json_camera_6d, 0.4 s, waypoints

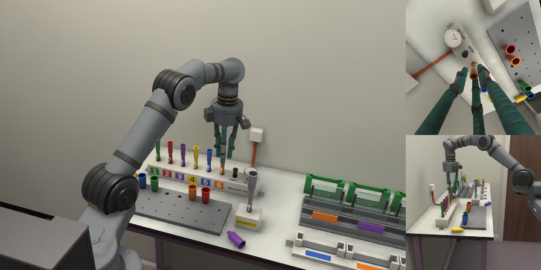R 70 68 1267, -3 86 51, -17 50 -85, 29. Base. Camera 1641, 2 -87 -50
{"arm": {"position": [0.070, 0.068, 1.267], "rotation": [0.985, 0.111, -0.131, -0.170, 0.497, -0.851], "gripper": 0.029}, "base": [0.000, 0.000, 0.000]}

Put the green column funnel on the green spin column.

{"arm": {"position": [0.069, 0.062, 1.263], "rotation": [0.985, 0.108, -0.136, -0.172, 0.492, -0.853], "gripper": 0.029}, "base": [0.000, 0.000, 0.000]}
